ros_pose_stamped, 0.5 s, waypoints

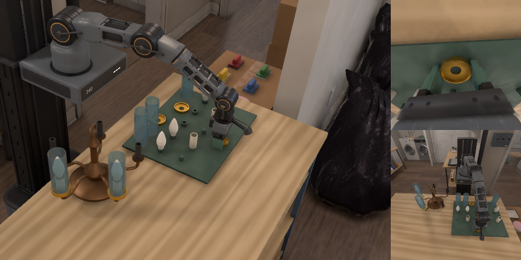R 670 100 24, 0 0 -100, 16 -99 0, 58. Base. Camera 1190 -1239 1259, -33 69 -64, 87 49 9
pose: {position: {x: 0.6696, y: 0.0996, z: 0.0236}, orientation: {x: -0.997, y: -0.079, z: -0.003, w: 0.002}}
gripper: {position: 0.0584}
base: {forward: 0.0000, left: 0.0000, turn_left: 0.000}

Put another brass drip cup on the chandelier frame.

pose: {position: {x: 0.6574, y: 0.0759, z: 0.0830}, orientation: {x: -0.998, y: -0.061, z: -0.004, w: 0.002}}
gripper: {position: 0.0531}
